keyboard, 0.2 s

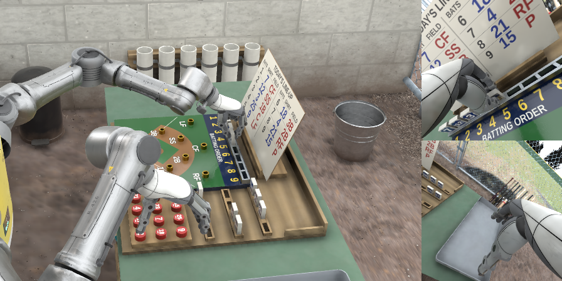R -38 849 924, 0 100 0, 98 0 18, 104, tips 9 -10 133, 25 112 135, 7 113 135, -11 113 131. L 125 1111 1635, 10 99 6, -98 11 -19, 7, tips 16 -38 134, 25 -60 136, 7 -61 135, -11 -46 60. Base. Camera 2039, 3 57 82, 100 -5 0

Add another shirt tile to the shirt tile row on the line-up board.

L> d4 f9 w2 k2 j3 x7 thumb 0 0 -1
